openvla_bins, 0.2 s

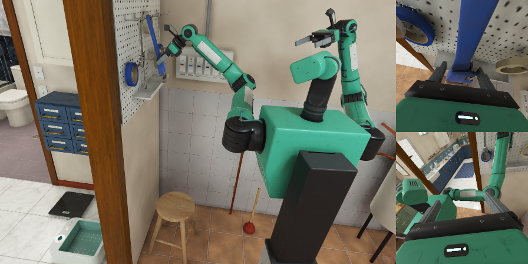R 479 -387 1071, -90 40 -17, -32 -36 88, 110. L -195 -377 1269, -75 50 44, 9 -57 81, 73. Camera 1837, 8 -87 -48

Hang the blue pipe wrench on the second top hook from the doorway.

128 128 128 128 128 128 255 113 137 119 112 123 144 147
